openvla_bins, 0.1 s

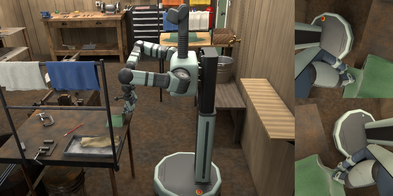R -139 45 1807, -54 83 11, 78 45 43, 0, tips 13 32 105, 18 42 105, 4 41 106, -11 38 103. L -149 93 1719, -48 49 73, -73 -69 -1, 0, tips 13 -32 106, 18 -43 106, 4 -41 106, -11 -39 103. Base. Camera 1724, -4 -88 -47

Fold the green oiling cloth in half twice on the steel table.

126 129 129 129 129 128 0 128 128 128 128 128 128 128 128 128 128 128 128 127 129 128 128 129 127 0 128 128 128 128 128 128 128 128 128 128 128 128 128 128 128
